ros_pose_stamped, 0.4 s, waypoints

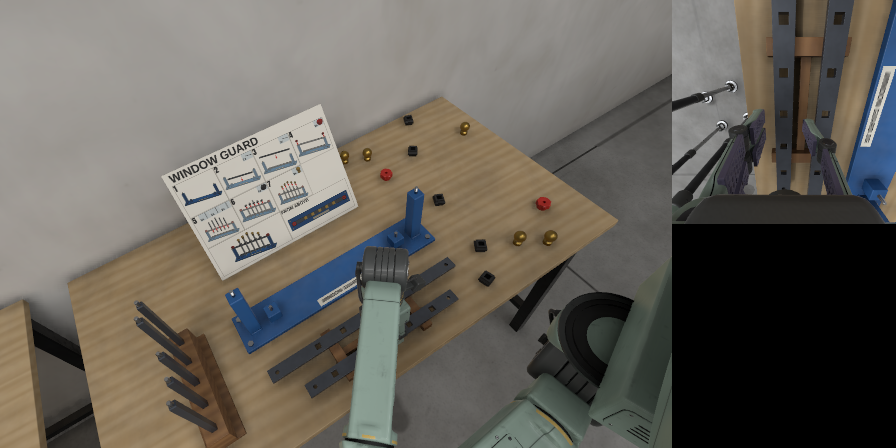R 526 53 85, 0 0 -100, 94 -34 0, 48. Base. Camera 350 318 874, 43 -42 -80, -78 -62 -9
pose: {position: {x: 0.5256, y: 0.0533, z: 0.0851}, orientation: {x: -0.819, y: -0.573, z: 0.000, w: 0.002}}
gripper: {position: 0.0482}
base: {forward: 0.0000, left: 0.0000, turn_left: 0.000}

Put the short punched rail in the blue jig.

pose: {position: {x: 0.5243, y: 0.0517, z: 0.0333}, orientation: {x: -0.818, y: -0.576, z: 0.000, w: 0.000}}
base: {forward: -0.0002, left: -0.0001, turn_left: 0.000}
